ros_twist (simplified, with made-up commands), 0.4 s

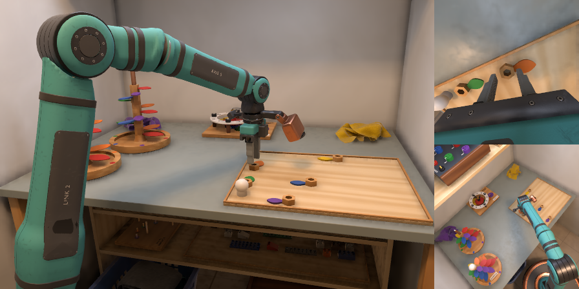R 628 -380 49, 1 0 -100, 97 -26 1, 42. Base. Camera -456 -512 456, 93 22 -31, 21 -98 -4

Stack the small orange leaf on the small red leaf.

twist: {linear: {x: 0.001, y: -0.001, z: -0.026}, angular: {x: 0.00, y: 0.00, z: 0.00}}
gripper: {position: 0.030}
cmd_vel: {linear: {x: 0.000, y: 0.000}, angular: {z: 0.000}}
